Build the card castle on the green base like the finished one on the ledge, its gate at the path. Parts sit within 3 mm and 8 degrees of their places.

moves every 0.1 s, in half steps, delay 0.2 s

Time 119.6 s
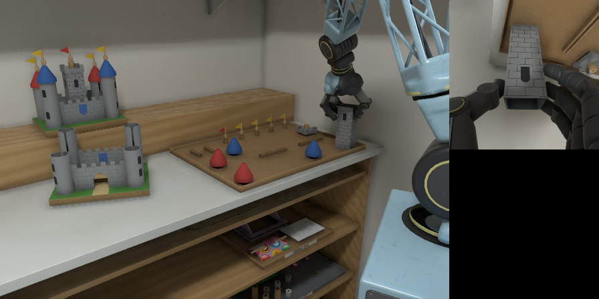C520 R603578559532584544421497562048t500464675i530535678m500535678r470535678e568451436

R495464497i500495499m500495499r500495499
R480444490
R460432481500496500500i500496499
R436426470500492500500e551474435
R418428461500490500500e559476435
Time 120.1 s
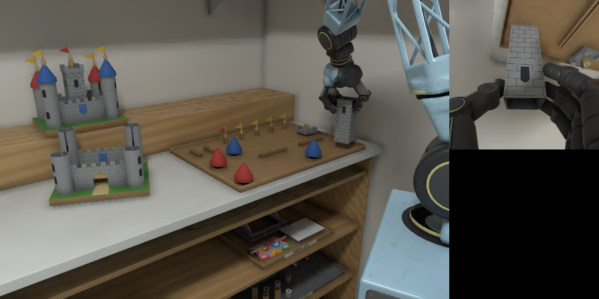C520 R599568557531584545421497561047t500463676i530534678m500534678r470534678e573448428

R404434455499490498500e559480441
R394442450497488499500
R389448448498486501500
R388454446500486500500
R385460445500484500500
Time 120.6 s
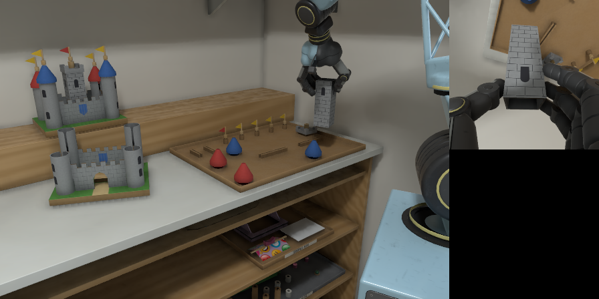C520 R577553547527584547415498553047t500463676i530534678m500534678r470534678e586443415

R385466443498484501500
R386472440498484501500
R384478439500484500500
R382482439500482500500
R382482441498482501500
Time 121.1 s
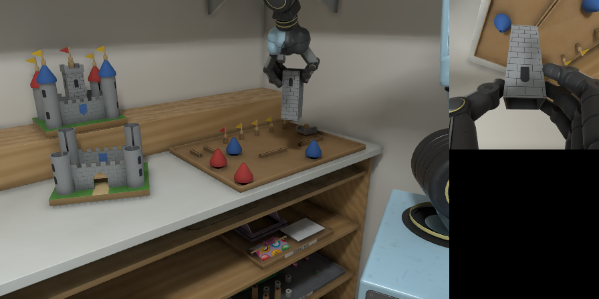C520 R545543530520584551408498540047t500463676i530534678m500534678r470534678e595442409

R385484443498482501500
R385486443500480500500
R383490443500480500500
R385490445498482501500
R385490445498482501500
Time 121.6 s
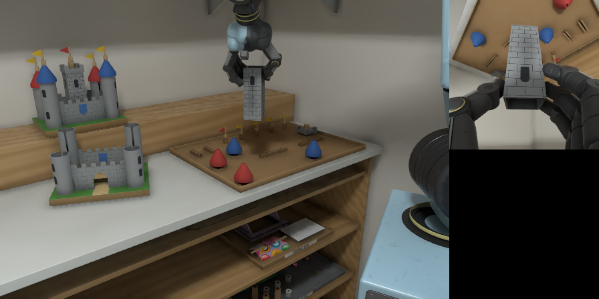C520 R517539517512583554403498525047t500463676i530534678m500534678r470534678e591442408

R384490447501482502500
R385492449501482502500e454508500
R388494452500482500500e453510503
R389496456500482500500
R382498454499482503500
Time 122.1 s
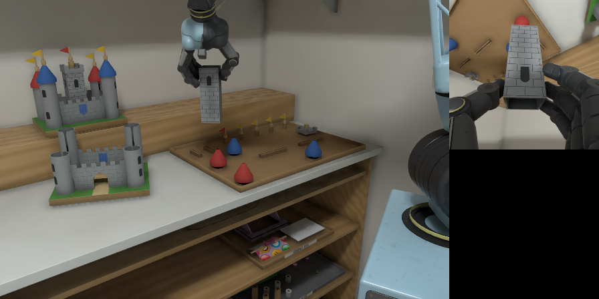C520 R484536502503584555400499508047t500463676i530534678m500534678r470534678e577444407

R375502458499484503500
R375506465500484500500
R374510474500484500500
R372516480501484502500
R374522493501484502500
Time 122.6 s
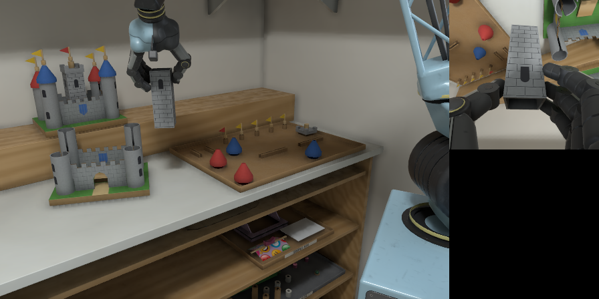C520 R452537492496584554400499494047t500463676i530534678m500534678r470534678e557450407

R374532499501484502500
R382548505501486502500
R394566505501488502500
R420582505501490502500
R449592504501492502500
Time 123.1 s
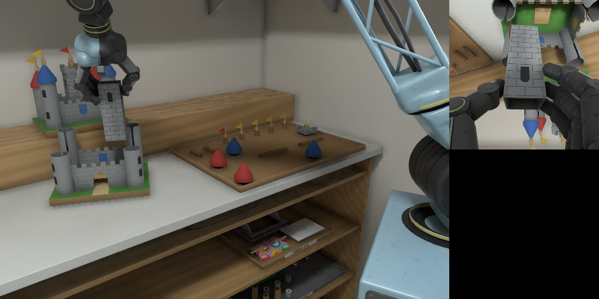C520 R423545490490584553402499483047t500463676i530534678m500534678r470534678e537460410

R476586504
R492568502
R501542502501498502500
hold
R502502499
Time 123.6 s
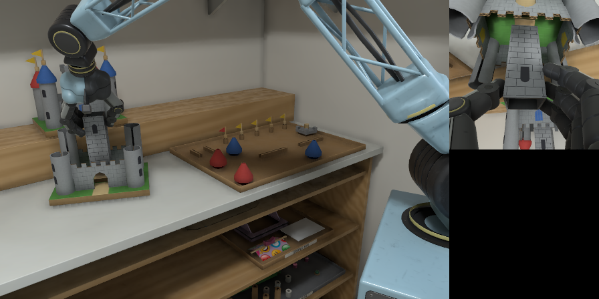C520 R413567491487584553402499478047t500463676i530534678m500534678r470534678e523470412

R502500499
hold
hold
R502508499
R502518499501500502500
R502522499
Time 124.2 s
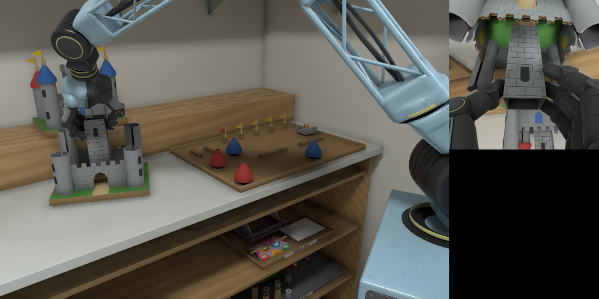C520 R413567491486584553403498478047t500463676i530534678m500534678r470534678e523470412

R500518500
R500516500
R501516502
R503516501
R503514501
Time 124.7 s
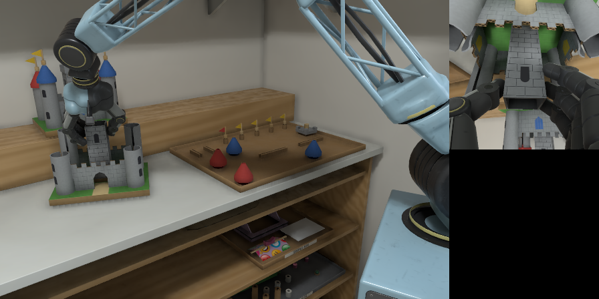C520 R413572491486584553403497478047t500463676i530534678m500534678r470534678e522471411

R500508500
R500502500
R500500500500502500500
hold
hold
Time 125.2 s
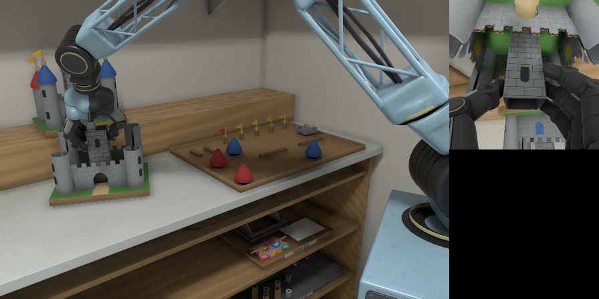C520 R413574491486584553403497478047t500463676i530534678m500534678r470534678e521472411

Rt500506499i500497500m500497500r500498500
Rt500502500i500499500m500499500r500499500
Rt500499500i500501500m500501500r500501500
hold
Rt500499500i500501500m500501500r500501500
R500498500t500499500i500501500m500501500r500501500
R500480500t500497500i500503500m500503500r500503500
R500458500t500493500i500507500m500507500r500506500
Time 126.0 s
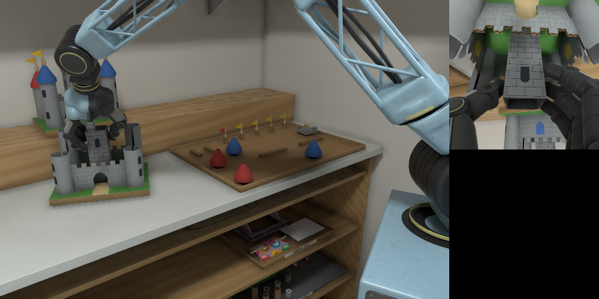C520 R413574491486584553402497479051t500462676i530536678m500536678r470536678e521472411

R502438499t500493500i500507500m500507500r500507500
R503430501
R511426507
R524428515
R551438534
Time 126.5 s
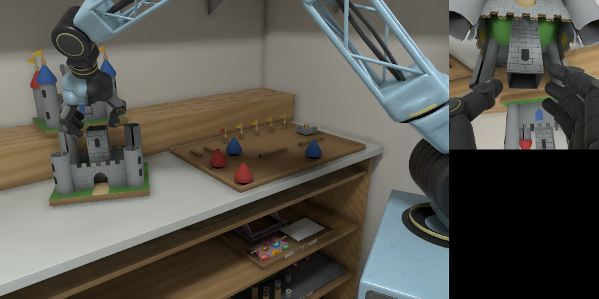C520 R414563491486584553402497478064t500455676i530542678m500542678r470542678e525469411

R577450551500502500500
R599470567498508501500
R605486571498514501500
R606500573499518498500
R607506572499520498500
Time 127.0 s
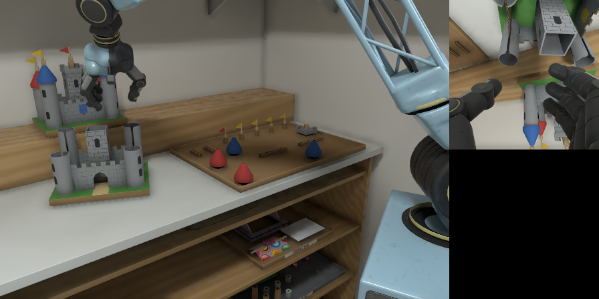C520 R432549503487584553402496482065t500455676i530543678m500543678r470543678e540459415

R607510572500522500500
R606516575498524501500
R606518573497526499500
R606518573499526498500
R606518573499526498500
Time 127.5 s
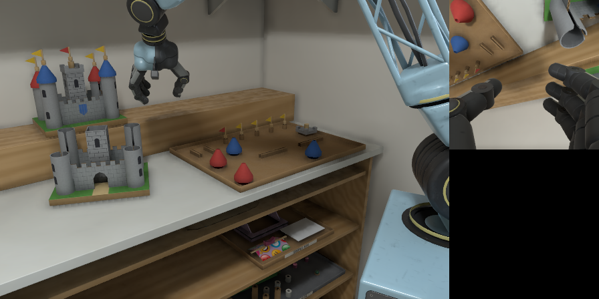C520 R459551522497584554400496501065t500454676i530543678m500543678r470543678e549455419

R605518571500528500500
R607520572498528501500
R607518571498528501500
R609518570500530500500
R608520568500530500500
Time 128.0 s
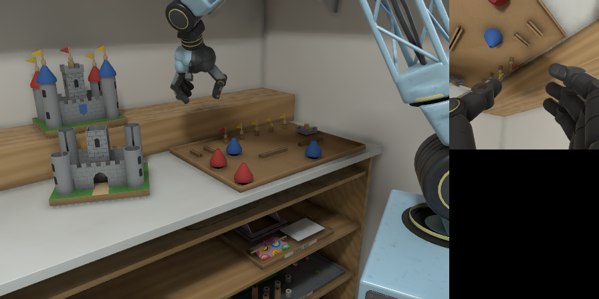C520 R487556540510585552403496525065t500454676i530543678m500543678r470543678e552455425

R608520568500528500500e493510530
R608518568498528501500
R608520568498528501500
R609522570500528500500
R609524570500528500500
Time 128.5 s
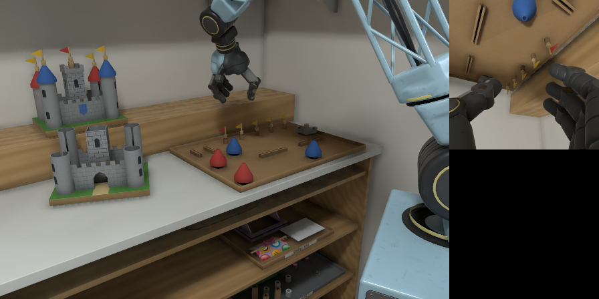C520 R513561556521586547412496547065t500454676i530543678m500543678r470543678e551456431

R606524569500528500500
R607524571500526500500
R606526573500524500500
R605528571500524500500
R605532571500522500500
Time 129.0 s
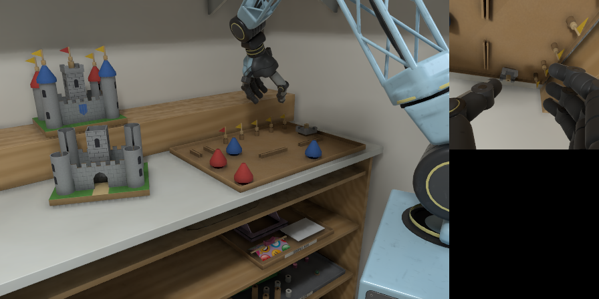C520 R544568576533586539428496569065t500454676i530543678m500543678r470543678e550463448

R602538570500520500500
R599544567501520502500
R584554557503516501500
R565558544502512499500
R538556526502506499500
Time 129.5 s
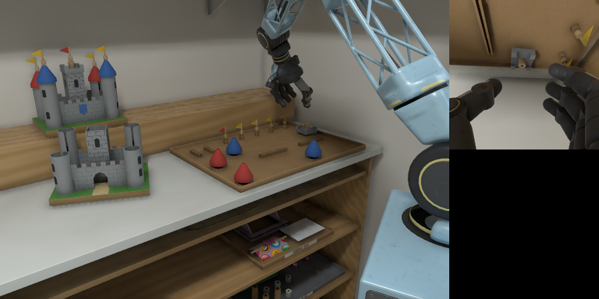C520 R571578594539587531443496582065t500454676i530543678m500543678r470543678e552474467

R516546512
R504524501500500500500
R497508499500500500500
hold
hold
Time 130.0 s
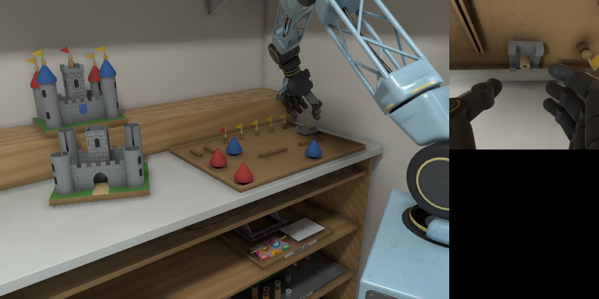C520 R578588599540587530446496584065t500454676i530543678m500543678r470543678e551479474

R498512501
R499528503
R499542503
R500544500
R500540500
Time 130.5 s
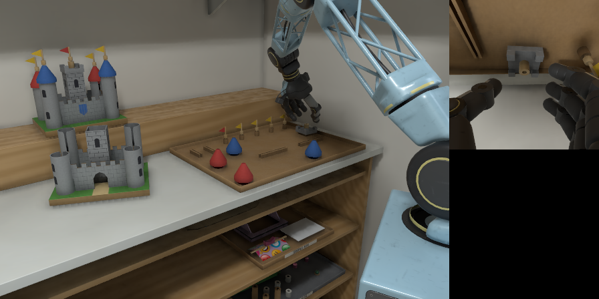C520 R578594599540587530446496584065t500454676i530543678m500543678r470543678e550481475

R500530500
R500516500
hold
hold
R500500500t500507500m500496500
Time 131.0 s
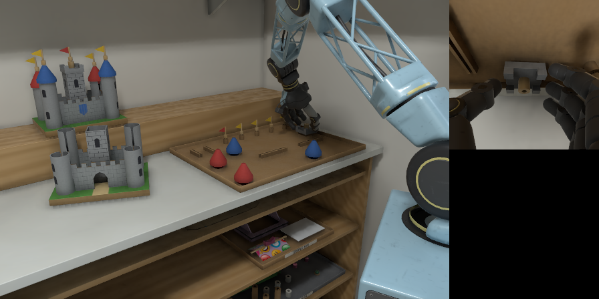C520 R578600599540587530446496584065t500454676i530543678m500543678r470543678e549484477

Rt500504501m500498501
Rt500504501m500498501
Rt500504501m500498501
Rt500505500m500498501
Rt500506500m500498501
Rt500506500m500498501
